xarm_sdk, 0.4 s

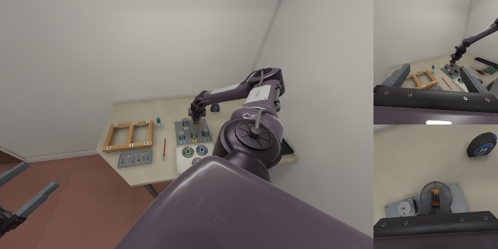R 390 -660 88, 28 -52 -81, -88 -48 0, 14. L 489 47 383, 16 -98 -8, -99 -16 -6, 110. Camera 97 -68 716, 36 -56 -74, -84 -54 0
right.set_servo_cartesian([390.5, -660.4, 88.1, 179.7, -36.2, -61.5])
right.set_gripper_position(106)
left.set_servo_cartesian([488.6, 47.1, 382.9, -144.3, -84.2, -116.4])
left.set_gripper_position(850)

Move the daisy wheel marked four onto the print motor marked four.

right.set_servo_cartesian([391.5, -661.5, 87.5, 179.6, -29.3, -61.5])
right.set_gripper_position(2)
left.set_servo_cartesian([488.5, 47.0, 383.1, -143.4, -84.2, -117.2])
